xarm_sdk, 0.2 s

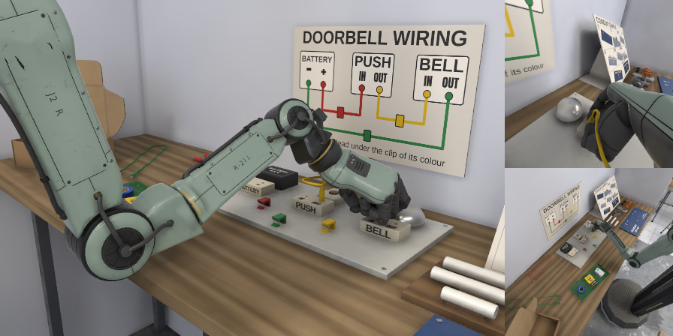R 646 -180 42, 47 6 -88, 22 -97 5, 0, tips 21 43 127, 25 69 131, 8 53 82, -13 49 73. Camera -109 -547 377, 71 65 -29, 67 -74 0
arm.set_servo_cartesian([645.5, -180.4, 42.4, 176.6, -27.9, 14.5])
arm.set_gripper_position(0)
arm.move_thumb(20.6, 43.1, 127.3)
arm.move_index(25.0, 69.1, 130.5)
arm.move_middle(8.3, 52.8, 81.6)
arm.move_ring(-13.2, 49.4, 72.5)

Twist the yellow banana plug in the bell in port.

arm.set_servo_cartesian([643.9, -180.3, 42.5, 177.1, -27.7, 27.7])
arm.set_gripper_position(64)
arm.move_thumb(22.6, 36.1, 129.3)
arm.move_index(23.1, 77.1, 130.5)
arm.move_middle(8.3, 52.3, 88.9)
arm.move_ring(-13.2, 48.4, 79.5)
